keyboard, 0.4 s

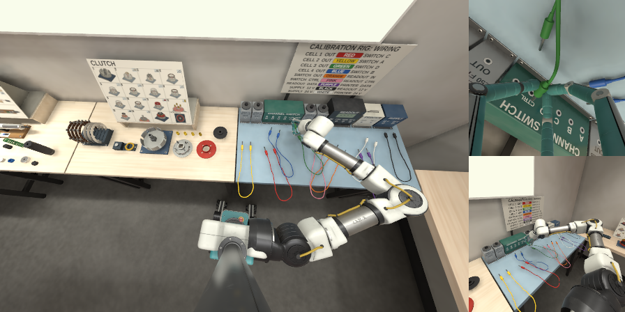R 368 843 518, -3 85 52, -99 6 -14, 6, tips 0 -18 198, 3 4 197, -5 4 199. Base. Camera 924, -1 93 36, 100 1 0

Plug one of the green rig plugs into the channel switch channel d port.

> a30 f28 w16 e6 l2 z22
